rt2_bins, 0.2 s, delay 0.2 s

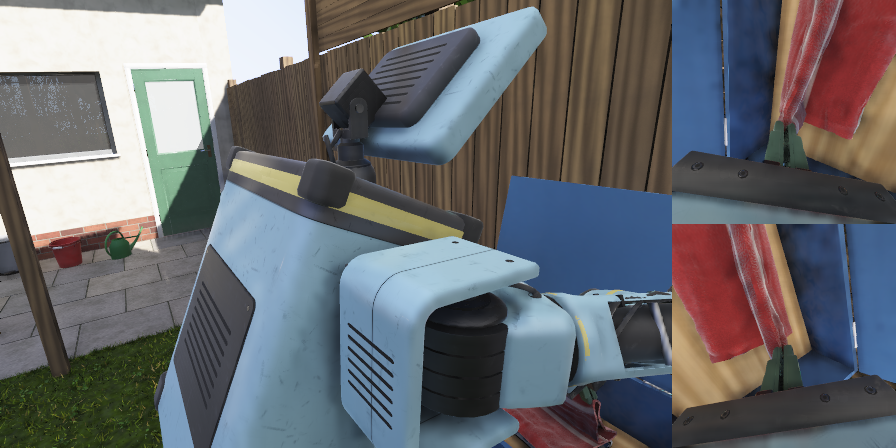R 573 -135 173, 47 -6 -88, 87 -11 48, 2. L 602 114 174, 47 -7 -88, -88 11 -47, 4. Base. Camera -182 -483 776, 45 85 -28, 87 -48 -6

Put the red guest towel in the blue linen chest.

0 117 130 119 127 125 128 249 117 129 119 128 126 128 247 128 128 128
